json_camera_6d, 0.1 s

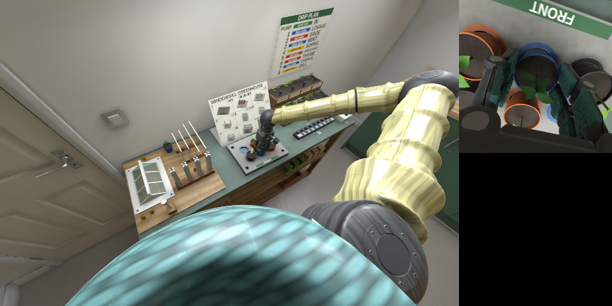R 188 -25 950, 0 60 80, -88 38 -29, 51. Base. Head -25 53. Camera 1667, 0 -60 -80
{"arm": {"position": [0.188, -0.025, 0.950], "rotation": [0.481, 0.699, -0.529, -0.877, 0.383, -0.291], "gripper": 0.051}, "base": [0.000, 0.000, 0.000], "head": [-0.436, 0.926]}

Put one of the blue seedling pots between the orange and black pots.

{"arm": {"position": [0.188, -0.025, 0.951], "rotation": [0.481, 0.699, -0.528, -0.877, 0.383, -0.291], "gripper": 0.061}, "base": [0.000, 0.000, 0.000], "head": [-0.433, 0.925]}
